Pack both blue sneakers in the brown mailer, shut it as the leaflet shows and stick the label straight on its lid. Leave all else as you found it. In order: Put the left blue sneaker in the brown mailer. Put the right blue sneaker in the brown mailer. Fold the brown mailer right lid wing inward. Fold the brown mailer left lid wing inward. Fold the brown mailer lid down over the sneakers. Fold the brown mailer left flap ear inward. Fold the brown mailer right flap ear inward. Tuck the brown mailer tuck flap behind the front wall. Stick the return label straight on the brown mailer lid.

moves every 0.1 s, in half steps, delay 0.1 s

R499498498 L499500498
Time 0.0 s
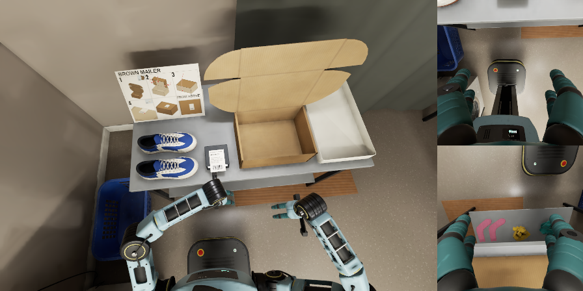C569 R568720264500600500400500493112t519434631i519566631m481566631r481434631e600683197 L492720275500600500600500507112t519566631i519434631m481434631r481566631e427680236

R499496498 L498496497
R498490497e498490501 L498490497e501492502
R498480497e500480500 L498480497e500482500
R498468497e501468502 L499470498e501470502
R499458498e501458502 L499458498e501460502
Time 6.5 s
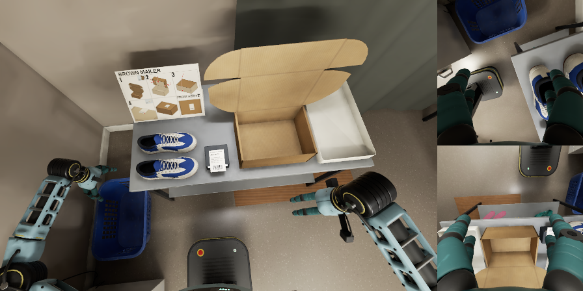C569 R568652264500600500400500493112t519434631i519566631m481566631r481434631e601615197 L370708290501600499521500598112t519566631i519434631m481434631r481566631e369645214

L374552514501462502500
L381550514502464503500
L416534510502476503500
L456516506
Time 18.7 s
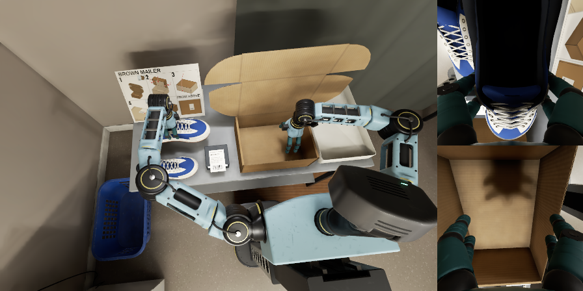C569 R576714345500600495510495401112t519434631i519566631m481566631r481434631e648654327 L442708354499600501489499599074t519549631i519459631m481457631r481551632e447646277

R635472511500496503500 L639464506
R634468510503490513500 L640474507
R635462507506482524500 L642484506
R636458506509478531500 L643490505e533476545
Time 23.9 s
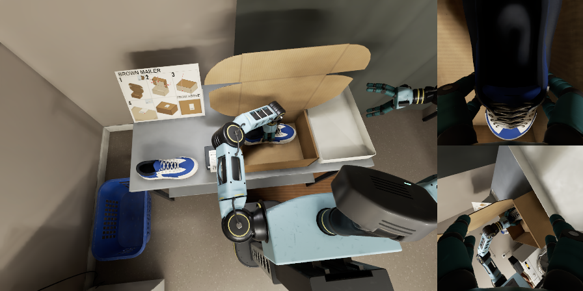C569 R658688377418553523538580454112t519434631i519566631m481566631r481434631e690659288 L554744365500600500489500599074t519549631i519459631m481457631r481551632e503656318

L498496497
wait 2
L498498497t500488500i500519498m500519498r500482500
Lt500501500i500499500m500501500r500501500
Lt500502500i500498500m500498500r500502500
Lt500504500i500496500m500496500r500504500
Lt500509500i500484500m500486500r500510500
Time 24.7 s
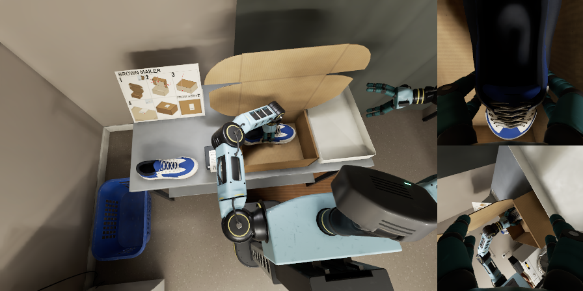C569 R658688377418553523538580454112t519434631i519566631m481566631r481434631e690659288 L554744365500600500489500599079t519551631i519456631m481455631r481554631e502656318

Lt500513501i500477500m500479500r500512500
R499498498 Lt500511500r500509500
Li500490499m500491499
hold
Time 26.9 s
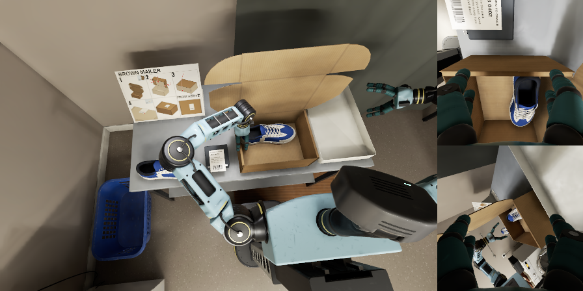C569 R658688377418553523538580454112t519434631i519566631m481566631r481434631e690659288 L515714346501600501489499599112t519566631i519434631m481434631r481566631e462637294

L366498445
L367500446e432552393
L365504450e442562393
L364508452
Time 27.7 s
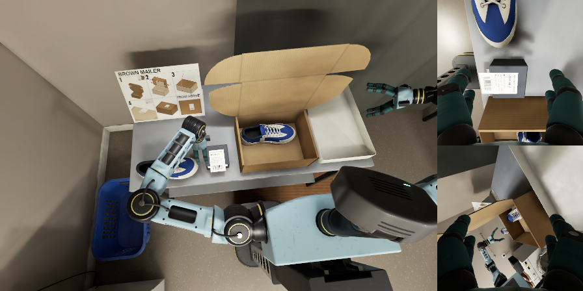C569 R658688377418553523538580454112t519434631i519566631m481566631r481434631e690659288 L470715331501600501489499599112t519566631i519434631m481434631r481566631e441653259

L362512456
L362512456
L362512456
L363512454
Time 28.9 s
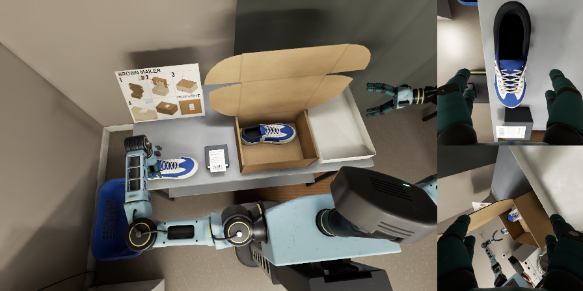C569 R658688377418553523539580454112t519434631i519566631m481566631r481434631e690659288 L421719316500600500488500599112t519566631i519434631m481434631r481566631e441662242

hold
L502500499
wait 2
L504544499t500488499i500512500m500512500r500488500
L508586501t500495502i500509503m500509503r500490503
L506616501t500498499i500504500m500503500r500496500
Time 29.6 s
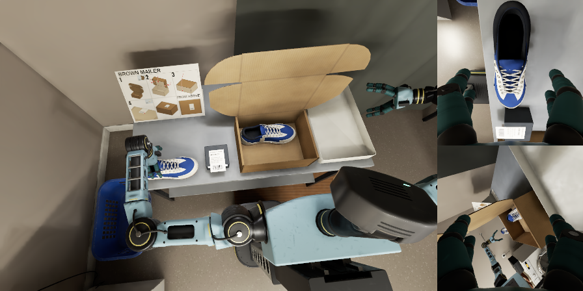C569 R658688377418553523539580454112t519434631i519566631m481566631r481434631e690659288 L421720316500600500489500599110t519563632i519436631m481437631r481564631e441661242

L504618499t500497499i500503499m500503499r500497499
L500600497t500498499i500501499m500501499r500498499
L502574496502502499500t500496499i500503499m500503499r500497499
L500544497t500496501i500506501m500506501r500494501
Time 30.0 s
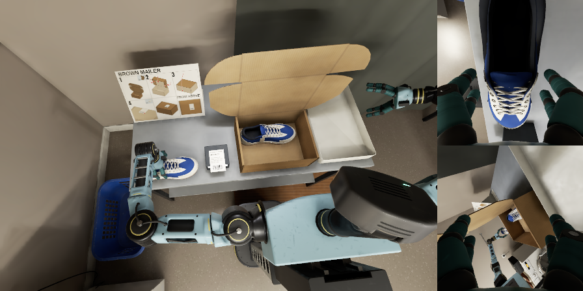C569 R658688377418553523539580454112t519434631i519566631m481566631r481434631e690659288 L422740317500600499489501599098t519557631i519443631m481443632r481557631e440661246

Lt500486502i500521502m500520502r500480502
L500506497501500502500t500496501i500506501m500506501r500494501
Lt500490500i500514500m500515500r500485500
Lt500507498i500492498m500494498r500506498
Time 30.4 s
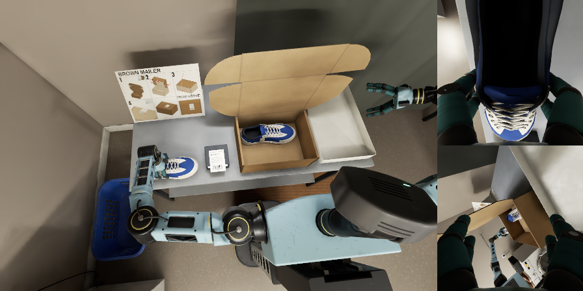C569 R658688377418553523539580454112t519434631i519566631m481566631r481434631e690659288 L422745316500600500489500599079t519548633i519453633m481451633r481549632e440661248

L500500500i500490497m500493498r500507498
Lt500508499i500489498m500493498r500508498
Lt500496500i500503500m500503500r500497500
Lt500495500
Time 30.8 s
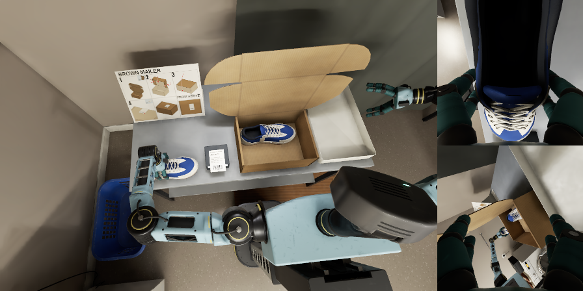C569 R658688377418553523539580454112t519434631i519566631m481566631r481434631e690659288 L422745317500600500489500599093t519554631i519445631m481446631r481554631e440661248

Lt500495500i500506500m500506500r500494500
Lt500495500i500505500m500505500r500495500
Lt500495500i500505500m500500501r500495500
Lt500495500i500505500m500499500r500499500
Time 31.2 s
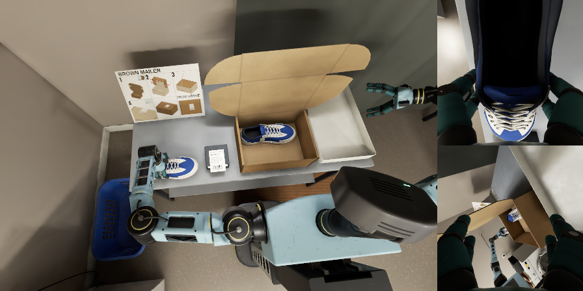C569 R658688377418553523539580454112t519434631i519566631m481566631r481434631e690659288 L422745317500600500489500599081t519548631i519451631m481450631r481549631e440661248

Li500506501m500508501r500493501
Lt500488500i500520500m500524500r500479500
Lt500479498i500534496m500536496r500466496
Lt500476497i500537494m500539494r500462494
L502492499
L502454499
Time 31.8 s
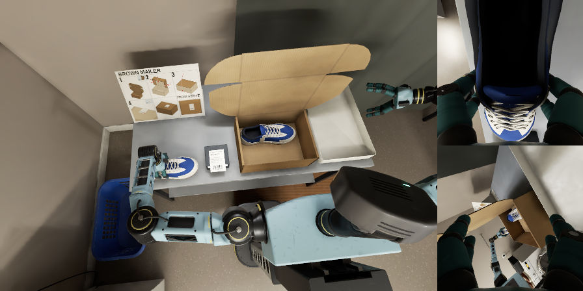C569 R658688377418553523539580454112t519434631i519566631m481566631r481434631e690659288 L422745317500600500489500599074t519544631i519454631m481452631r481547631e440661248

L502410499
L506374498t500478498
L513360497
L540370502
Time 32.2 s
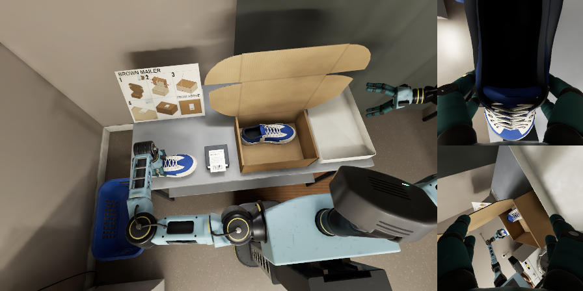C569 R658688377418553523539580454112t519434631i519566631m481566631r481434631e690659288 L422731317499600500489500599074t519544631i519454631m481452631r481546631e440661244

L567388508
L597410513
L615428517
L625438517
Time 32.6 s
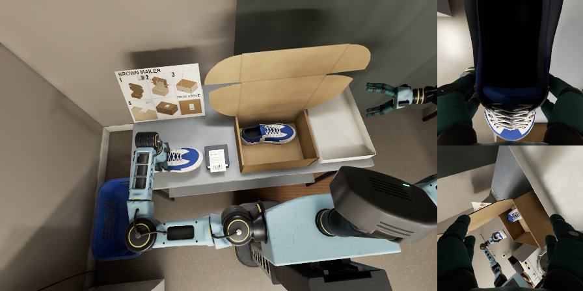C569 R658688377418553523539580454112t519434631i519566631m481566631r481434631e690659288 L434713319499600501489499599074t519544631i519454631m481452631r481546631e441661242

L629444516
L632452516
L635462517
L636474518
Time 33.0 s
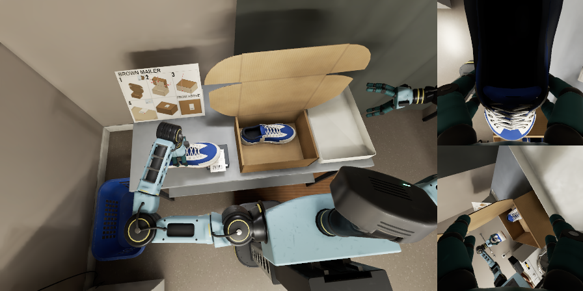C569 R658688377418553523539580454112t519434631i519566631m481566631r481434631e690659288 L455705322499600500489499599074t519544631i519454631m481452631r481546631e440658246

L639484519
L640492517e509466577
L640496517
L640496517
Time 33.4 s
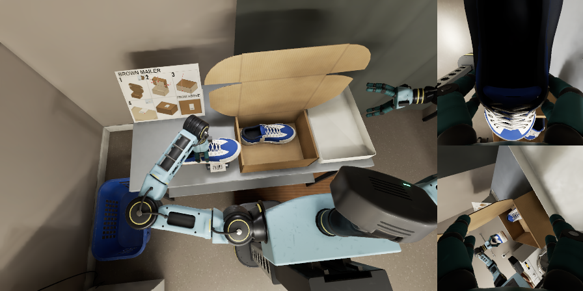C569 R658688377419553523539580454112t519434631i519566631m481566631r481434631e690659288 L478703326499600500489500599074t519544631i519454631m481452631r481546631e441654257

L640496517
L640498517
L639498516e552464606
L639496516e561464605
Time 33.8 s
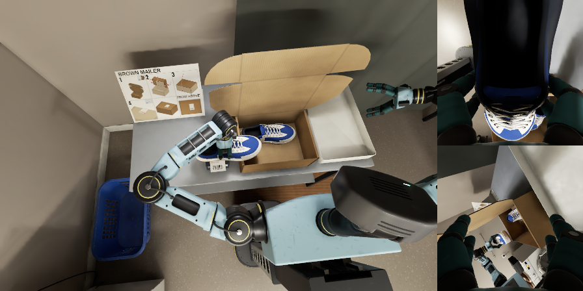C569 R658688377419553523539580454112t519434631i519566631m481566631r481434631e690659288 L502703329498600500489500599074t519544631i519454631m481452631r481546631e446648274

L639496516e574468605
L639496519e584474602
L640496517e592478596
L639496519e599482588
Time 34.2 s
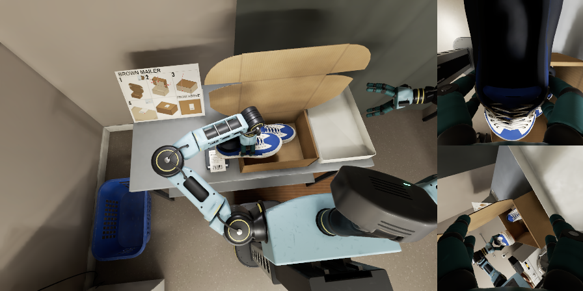C569 R658688377418553523539580454112t519434631i519566631m481566631r481434631e690659288 L525702333498600500489500599074t519544631i519454631m481452631r481546631e458642292

L639498516e608486580
L638498517e611492571
L631496515e612496560
L594496510e581498539
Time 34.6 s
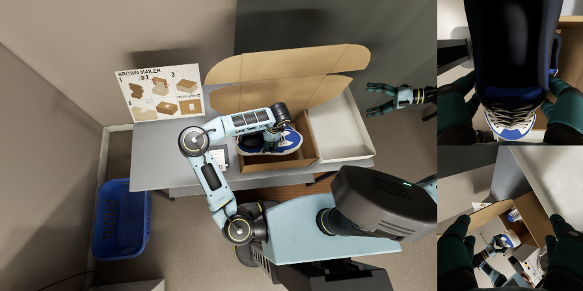C569 R658688377418553523539580454112t519434631i519566631m481566631r481434631e690659288 L548703336498600500489500599074t519544631i519454631m481452631r481546631e476640306

L551496503
hold
hold
hold
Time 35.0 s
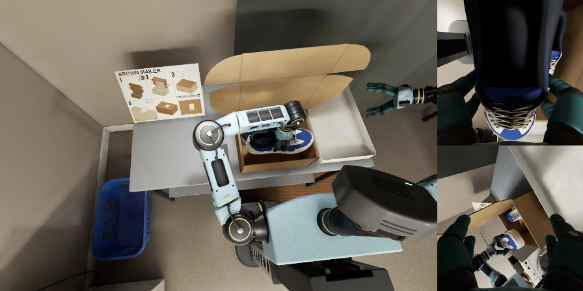C569 R658688377418553523538580454112t519434631i519566631m481566631r481434631e690659288 L557703337499600500489500599074t519544631i519454631m481452631r481546631e486639311

hold
L500534497
L498572497
L498602497
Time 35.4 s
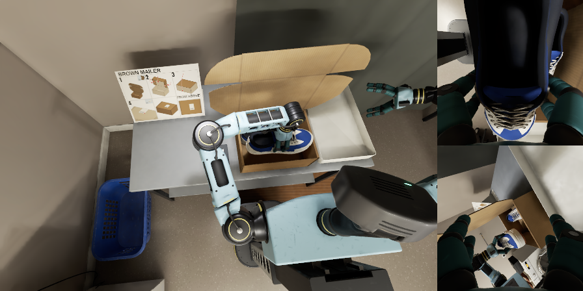C569 R658688377418553523538580454112t519434631i519566631m481566631r481434631e690659288 L558706337499600500489500599074t519544631i519454631m481452631r481546631e486640311

L495610496
L498612497
L499610496
L499602496
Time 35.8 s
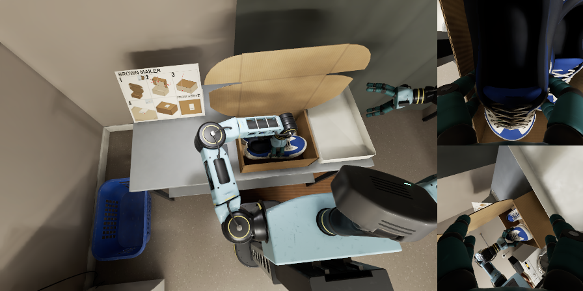C569 R658688377418553523539580454112t519434631i519566631m481566631r481434631e690659288 L557725338499600500489500599074t519544631i519454631m481452631r481546631e487648314

L498592497
L498576497
L498558497
L498534497
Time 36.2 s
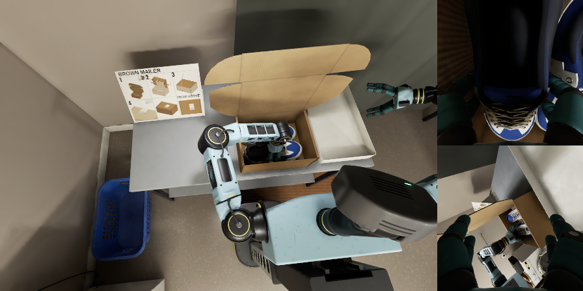C569 R658688377418553523539580454112t519434631i519566631m481566631r481434631e690659288 L557740337499600500489500599074t519544631i519454631m481452631r481546631e490656315

L498514497
hold
hold
hold
L499498498t500483499i500528497m500529498r500472497
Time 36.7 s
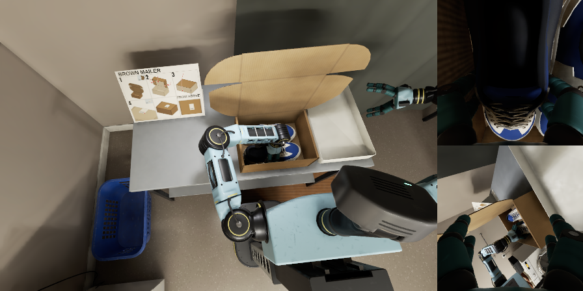C569 R658688377418553523538580454112t519434631i519566631m481566631r481434631e690659288 L557744337499600500489500599074t519544631i519454631m481451631r481546631e490659315

Lt500494500i500510500m500510500r500490500
Lt500501500i500499500m500499500r500501500
Lt500503500i500497500m500497500r500503500
Lt500505500i500495500m500496500r500505500
Lt500519500i500483500m500483500r500517500
Lt500517501i500482500m500485500r500517500
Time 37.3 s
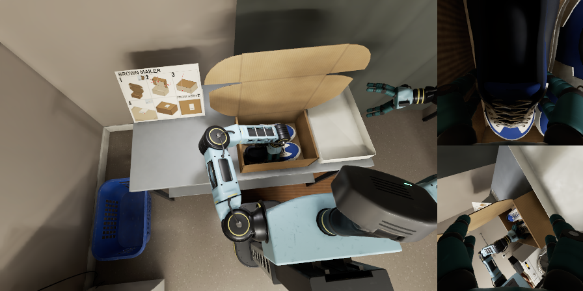C569 R658688377418553523538580454112t519434631i519566631m481566631r481434631e690659288 L557744337500600500489500599081t519548631i519451631m481448631r481549631e490659315

Lt500512500i500488500m500490500
Lt500504499
Lt500502500
Lt500501500
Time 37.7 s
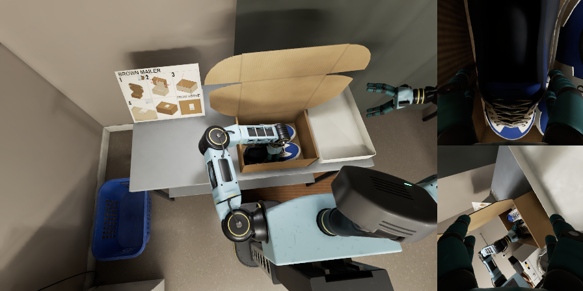C569 R658688377418553523538580454112t519434631i519566631m481566631r481434631e690659288 L557744337500600500489500599112t519565631i519434632m481434631r481565632e490659315

L499498498r500502499
L499490498
L497456500r500503499
L497414502e488450494
L496384505r500503499
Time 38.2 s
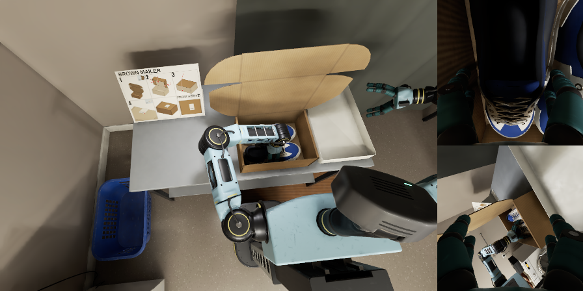C569 R658688377418553523538580454112t519434631i519566631m481566631r481434631e690659288 L557741337500600500489500599112t519566631i519434632m481434632r481565632e490658315

L496372511r500501500
L486374524r500499500
L474382541
L458400563
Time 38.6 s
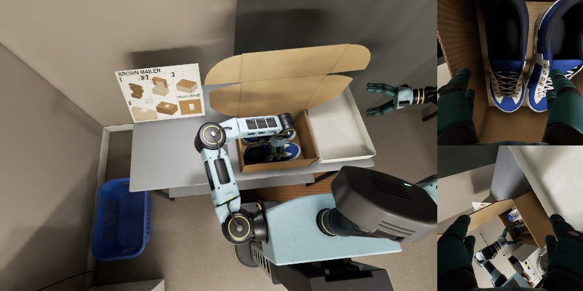C569 R658688377418553523538580454112t519434631i519566631m481566631r481434631e690659288 L557722340500600501489499599112t519566631i519434632m481434632r481567631e487648313

R492498509500504500500 L446416577
R464496564499524506500 L446434580
R430494631499544511500e469500567 L453450577
R395488678499542511500e429500621 L466468567
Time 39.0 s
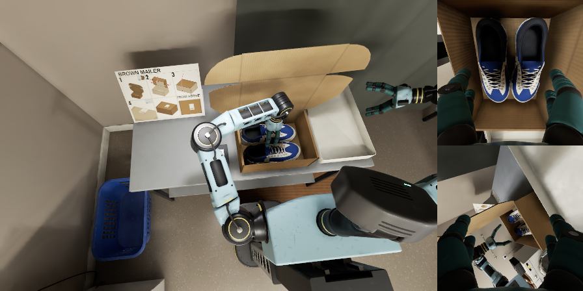C569 R657688380419552526536580452112t519434631i519566631m481566631r481434631e689659289 L549706352500600500489500599112t519566631i519434632m481434632r481566631e484643311

R378484689e388494653 L479484557
R403484636 L488494537
R441490571
hold
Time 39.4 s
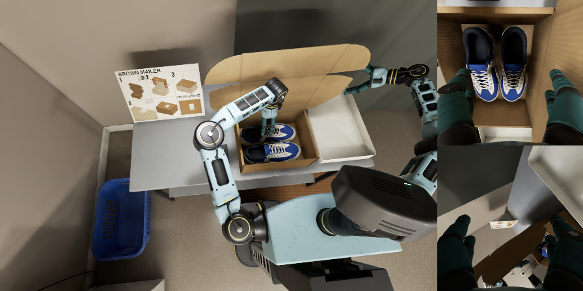C569 R640686409422549539524581446112t519434631i519566631m481566631r481434631e675659311 L545703362500600499489501599112t519566631i519434632m481434632r481566631e487643312

hold
L501498494
hold
hold
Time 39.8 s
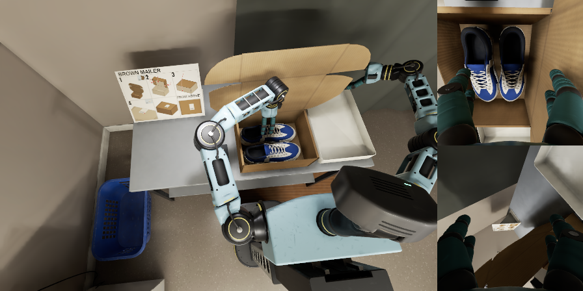C569 R638685412422548540523581446112t519434631i519566631m481566631r481434631e673658313 L545702362500600500489500599112t519566631i519434632m481434632r481566631e487643312

hold
R496496498 L496500498
R495496496 L496500498
hold
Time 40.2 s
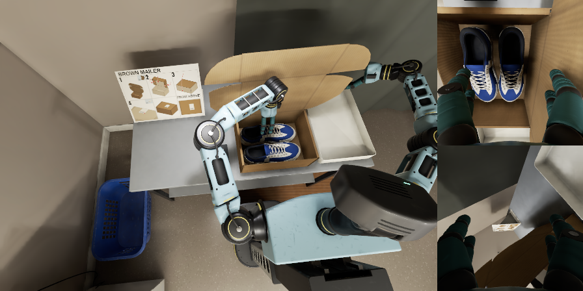C569 R637686412423549540523581446112t519434631i519566631m481566631r481434631e673658313 L545703363500600500489500599112t519566631i519434632m481434632r481566631e487643312

hold
R496498498
hold
hold
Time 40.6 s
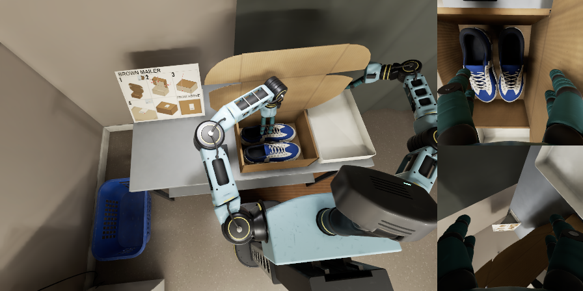C569 R637686413423549540523581446112t519434631i519566631m481566631r481434631e672658313 L545703363500600500489500599112t519566631i519434632m481434632r481566631e487643312

R478498494500494500500
R459498494500488500500
R444500493500482500500
R441500490500482500500
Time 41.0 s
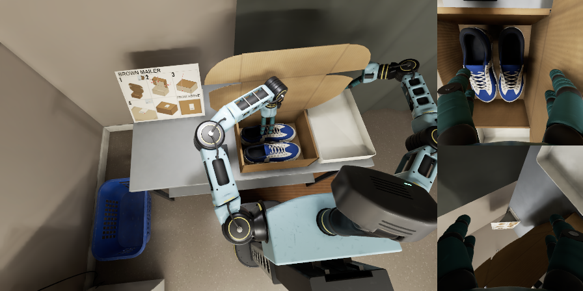C569 R633686412421549537525581447112t519434631i519566631m481566631r481434631e671658314 L545703363500600500489500599112t519566631i519434632m481434632r481566631e487643312

R461502469497484502500
R485502445494490502500
R498502428488492504500
R497504421482494506500
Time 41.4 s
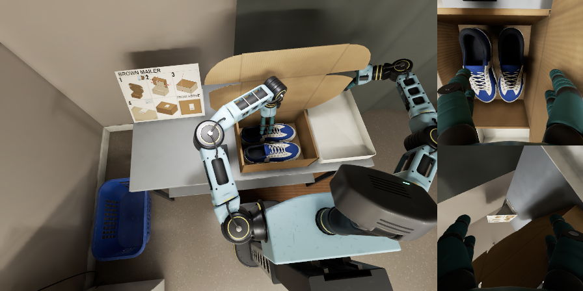C569 R627686407418549530528580447112t519434631i519566631m481566631r481434631e671659314 L544703363500600500489500599112t519566631i519434632m481434632r481566631e487643313

R490508422478492507500
R479512425475492507500
R468512429472490506500
R458514434472490506500
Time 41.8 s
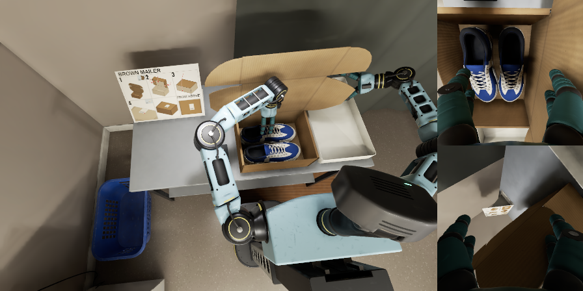C569 R626688395415548521527574439112t519434631i519566631m481566631r481434631e679659307 L545703363500600500489500599112t519565631i519434632m481434632r481565631e487643312

R449514441471490505500 Lr500501500
R444514447472492504500
R437514455472492504500 Lt500501499
R436514464474492502500 L492498493
